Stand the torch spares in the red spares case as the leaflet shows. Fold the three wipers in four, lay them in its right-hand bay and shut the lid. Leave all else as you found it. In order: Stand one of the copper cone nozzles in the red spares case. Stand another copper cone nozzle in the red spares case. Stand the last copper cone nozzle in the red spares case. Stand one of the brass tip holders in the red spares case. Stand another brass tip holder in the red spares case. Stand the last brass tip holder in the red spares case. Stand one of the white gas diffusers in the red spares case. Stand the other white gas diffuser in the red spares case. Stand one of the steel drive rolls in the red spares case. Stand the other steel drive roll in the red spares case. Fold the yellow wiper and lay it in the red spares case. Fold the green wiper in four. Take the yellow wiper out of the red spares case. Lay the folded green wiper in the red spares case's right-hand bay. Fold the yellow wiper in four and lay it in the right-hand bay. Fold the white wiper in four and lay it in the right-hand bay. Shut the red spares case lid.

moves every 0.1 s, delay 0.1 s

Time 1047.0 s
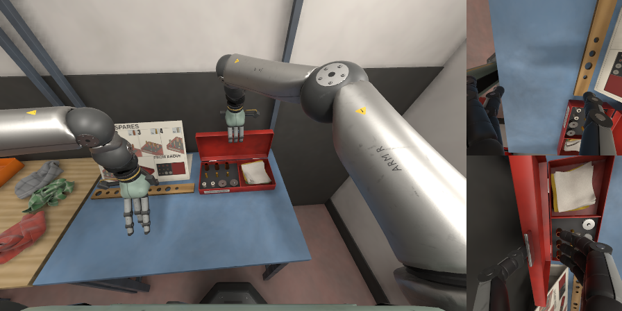C545 R501608393499598518509518402050t500466645i523533647m500533647r477533647e543530317 L430622317500600500491500600126t500576645i523398629m500426646r477398629e372530279 E500545

Rt500502500
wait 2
R502499497t500501500i500496500m500496500r500496500
R502499495t500501500i500493500m500493500r500493500
R502499494t500501500i500490500m500490500r500490500
R502499493t500501500i500489500m500488500r500488500
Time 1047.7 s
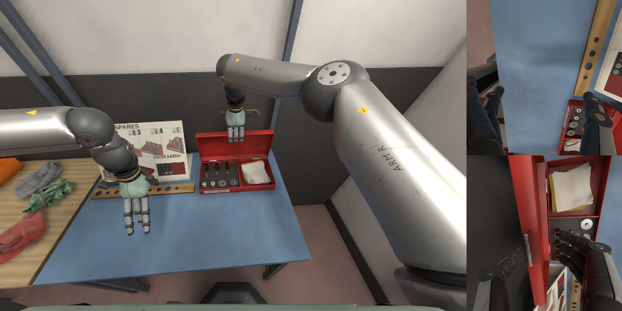C545 R501608392499598518509518402046t500465645i523529647m500529647r477529647e545529317 L430622317500600500491500600126t500576645i523398629m500426646r477398629e372530279 E500545

R503500492t500501500i500488500m500488500r500488500
R503500492t500504499i500501499m500501499r500501499
R502500491t500507498i500503499m500504499r500504499
R502500490m500505499r500505499
R503501489501501501500t500509499i500499500m500499500r500499500e509495500
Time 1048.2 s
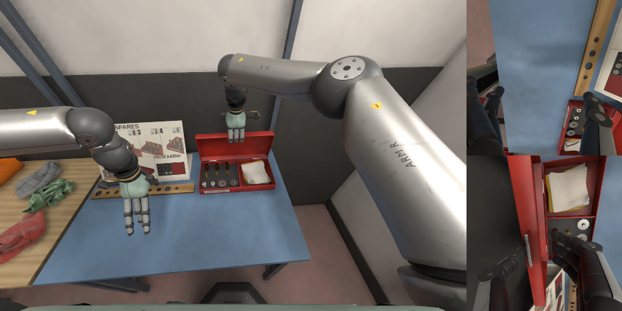C545 R501609389499598519509519402038t500467645i523523646m500523646r477523646e550527318 L430622317500600500491500600126t500576645i523398629m500426646r477398629e372530279 E500545

R503502488502501501500e512495500
R503503487503500500500
R503504487505500500500
R503505487506500501500
R502506486506500501500
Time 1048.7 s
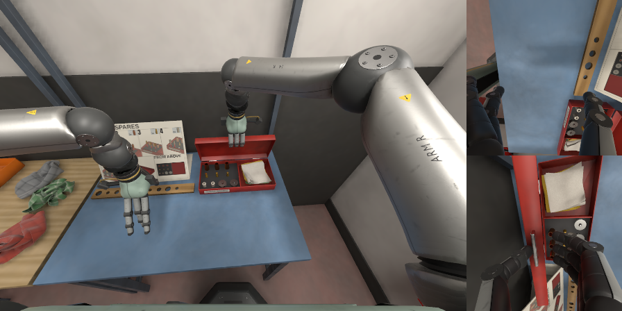C545 R502609384498597526509526404031t500473644i523521646m500521646r477521646e560524318 L430622317500600501491499600126t500576645i523398629m500426646r477398629e372530280 E500545

R502505486507500501500
R502505486507500501500
R502506486507500500500
R501506487507500500500
R501506487507500501500
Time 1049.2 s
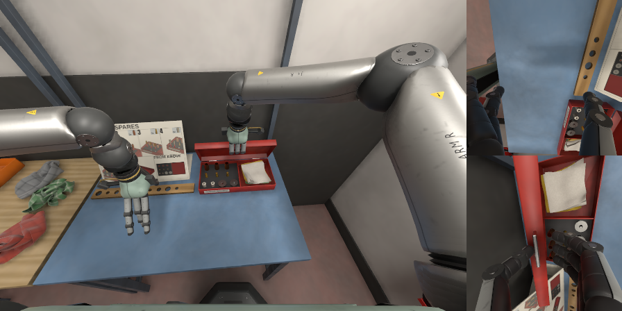C545 R502612377497592539508539408029t500474644i523521646m500521646r477521646e568524317 L430622317500600500491500600126t500576645i523398629m500426646r477398629e372530279 E500545

R502507488507500501500
R502507488507500501500
R502507488507500501500
R502508488507500501500
R502508488508500501500
